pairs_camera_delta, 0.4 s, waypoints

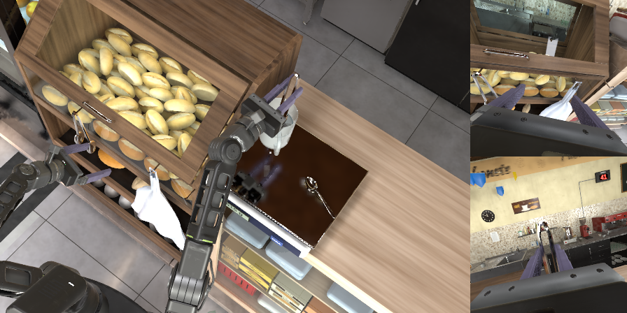R 150 -181 1490, 67 -64 38, 74 62 -26, 30. L -445 10 1809, 59 -20 78, 66 68 -33, 110. Camera 1924, 7 -46 -88

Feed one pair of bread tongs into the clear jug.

R: position x=+6 y=+6 z=+30 rotation rx=-2.9 ry=-2.2 rz=+0.9 grip=-3 | L: position x=+0 y=+0 z=+0 rotation rx=+0.1 ry=+0.0 rz=+0.0
